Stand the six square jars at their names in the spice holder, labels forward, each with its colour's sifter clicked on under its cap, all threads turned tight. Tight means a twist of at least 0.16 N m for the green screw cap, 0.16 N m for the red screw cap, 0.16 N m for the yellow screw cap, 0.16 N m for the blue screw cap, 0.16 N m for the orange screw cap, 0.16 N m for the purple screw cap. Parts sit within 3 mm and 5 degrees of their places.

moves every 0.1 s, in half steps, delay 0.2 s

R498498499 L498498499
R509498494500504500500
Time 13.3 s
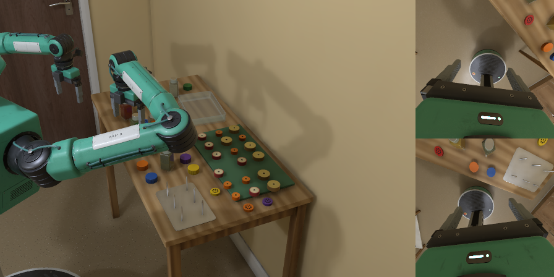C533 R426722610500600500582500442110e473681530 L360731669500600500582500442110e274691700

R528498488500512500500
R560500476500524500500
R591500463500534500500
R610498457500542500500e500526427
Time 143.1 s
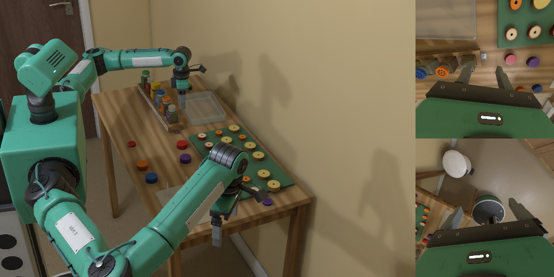C533 R508721479500600501464501407110e449692410 L472755692499600500509500400054e385716712

L572498396501532498500
L572500396499532497500
L570502395498530499500
L570504395500530500500
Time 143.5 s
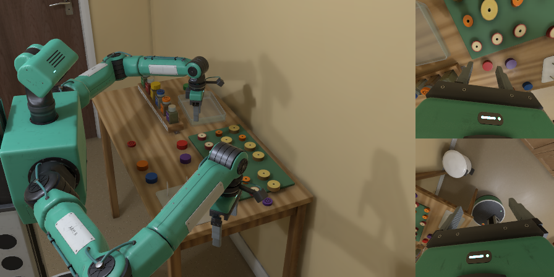C533 R508721479500600501464501407110e449692410 L491755666499600500482500402054e408718705

L570504395500530500500e600502436
L570506395498530499500e594498431
L570506395499532497500
L572508396499532497500
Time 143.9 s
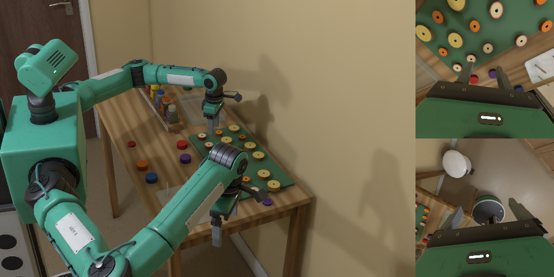C533 R508721478500600501464501407110e449692410 L507756643499600500460499408054e430718691

L572512396499530497500
L572514396498530499500
L570516398500530500500e572494396
L569520400501530498500
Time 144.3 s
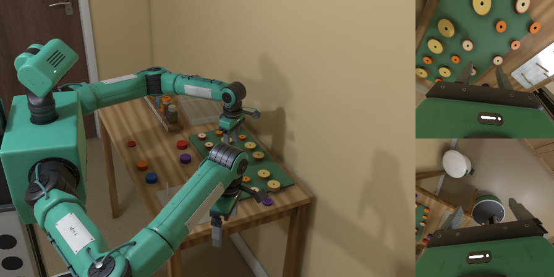C533 R508722478500600501464501407110e449692410 L524759620499600500439499421054e448719672

L569526400499530497500
L567534403499530497500
L565544409499528497500
L555554424499524497500
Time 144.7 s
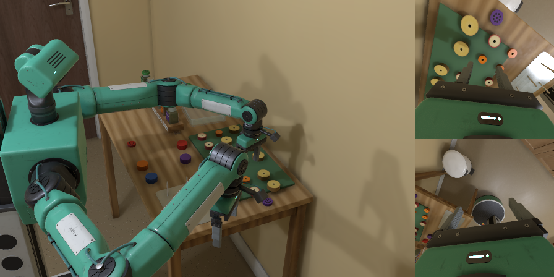C533 R508722478500600501464501407110e449693410 L538764600499600500424499435054e461719646

L540562442499518497500
L522554469499510497500
L508538491
L502518504
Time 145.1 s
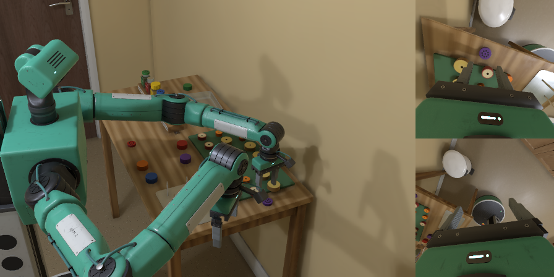C533 R508722478500600501464501407110e449693410 L549777584499600500414499448054e466723625

hold
L496498502500500500500
hold
L497500501
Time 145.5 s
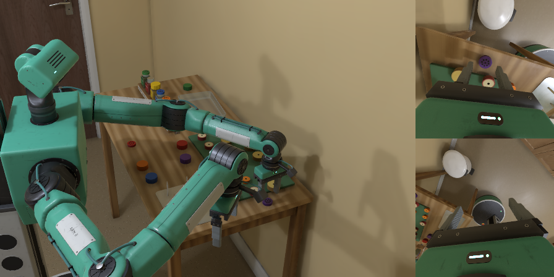C533 R508721478500600501464501407110e449693410 L550781583500600500414500449054e466724624

L497516501
L496530499
L494534501e499512487
L496528502
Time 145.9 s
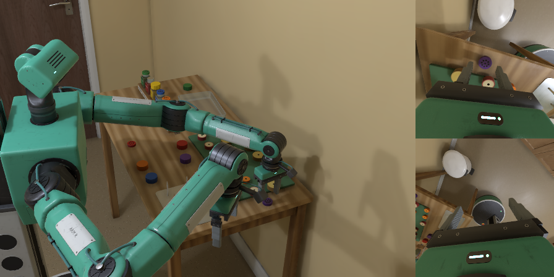C533 R508722478500600501464501407110e449693410 L550783583499600500414499449054e465726623

L496516502
L497506501
L497500501
hold
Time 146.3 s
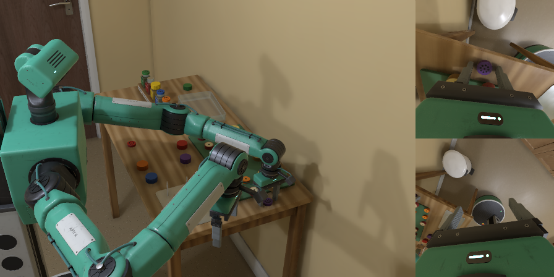C533 R508722478500600501464501407110e449692410 L550789583499600500414500449054e465727622

L496498502500500500469
hold
hold
hold
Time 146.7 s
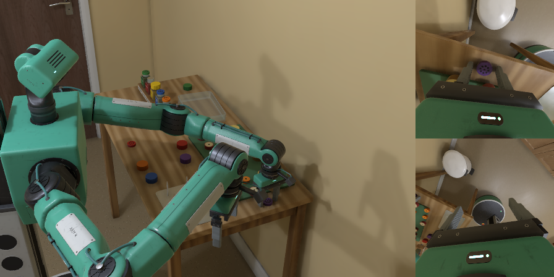C533 R508722478500600501464501407110e449692410 L550789583499600500414499449038e465727622

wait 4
L495496504
hold
L497498505
hold
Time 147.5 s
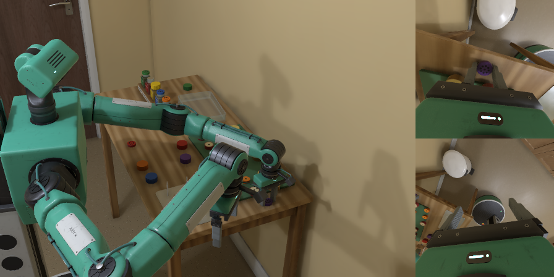C533 R508722478500600501464501407110e449692410 L550789583499600500414500449035e465727623

L496498502
L496496502
L495480504
L493458507498498499500
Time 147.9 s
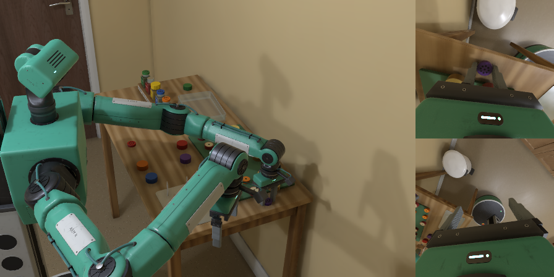C533 R508722478500600501464501407110e449692410 L550789583499600500414499449035e465727623

L481432524500492500500
L468412543500486500500
L453408565500480500500e485466596
L442422581499476502500e475470607
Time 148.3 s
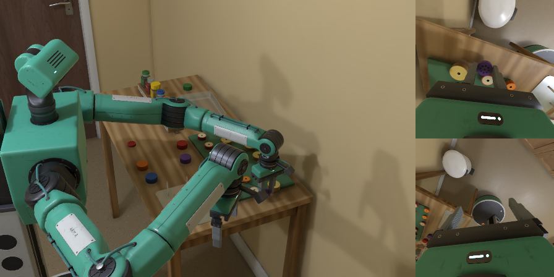C533 R508722478500600501464501407110e449692410 L546775588500600500417500444035e464722634

L435436591499472502500
L430448595499468502500
L427458598499468502500
L428466601501468503500
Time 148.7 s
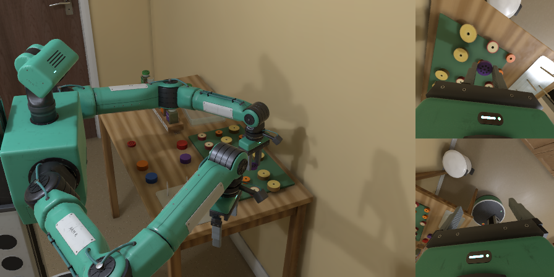C533 R508722478500600501464501407110e449692410 L533761607501600500431500428035e456718659

L427470603501468503500e436494592
L427474603499468502500e431492589
L426478604499466502500e425498584
L426482604501466503500e423498576
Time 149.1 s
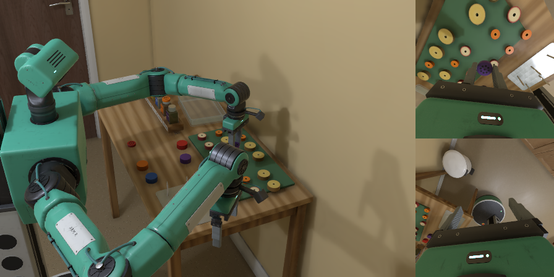C533 R508722478500600501464501407110e449692410 L517754629501600500450500413035e441717681

L427484605501468503500
L426486604499468502500
L426490604500466500500
L426492604502466501500
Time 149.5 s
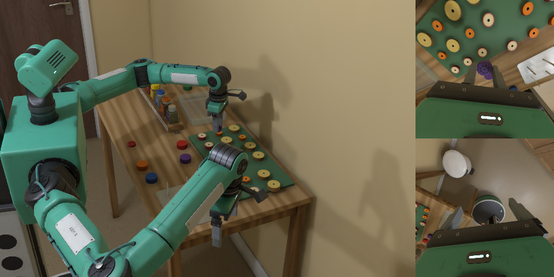C533 R508721478500600501464501407110e449693410 L501750652500600500474500404035e422717697

L427490603499468502500e407490547
L427492603499468502500
L428494604502466501500
L427496603502466501500
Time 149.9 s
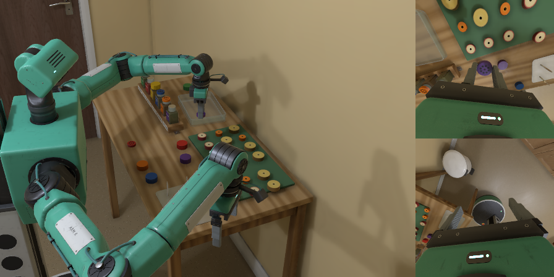C533 R508721479500600501464501407110e449692410 L485749674500600499499499400035e400715708

L427496603500468500500
L428498601500468500500
L435498591502470501500
L443498582502474501500
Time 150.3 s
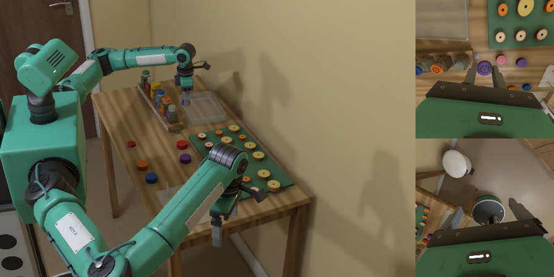C533 R507721479500600501464501407110e449692410 L466749700500600500527500404035e379714713

L459498559500482500500
L473498535500488500500
L487498515
hold
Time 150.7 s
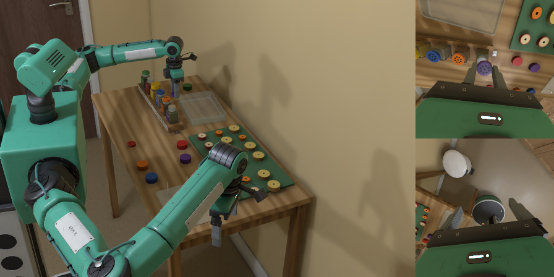C533 R507721479500600501464501407110e449692410 L459749711500600499539500408035e368712714

L498498499
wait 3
L499498497
hold
L499498497
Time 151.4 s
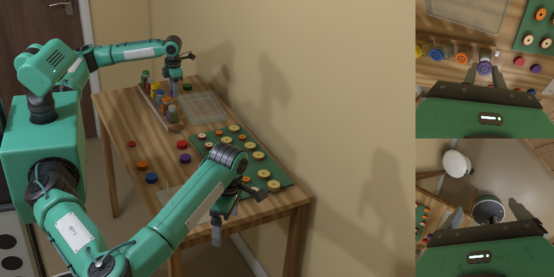C533 R507721479500600501464501407110e449692410 L458749711499600500539500408035e368712714

hold
hold
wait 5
L490516493
L482532490
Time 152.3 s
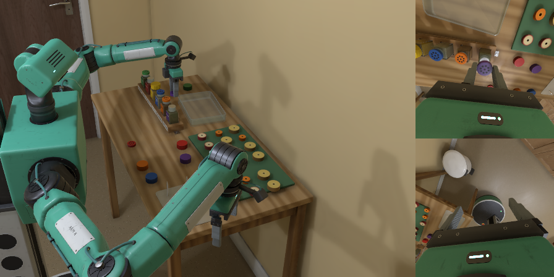C533 R507721479500600501464501407110e449692410 L459749711499600500539500408035e368712714

L484544491
L489550495
L495544497
L498532499
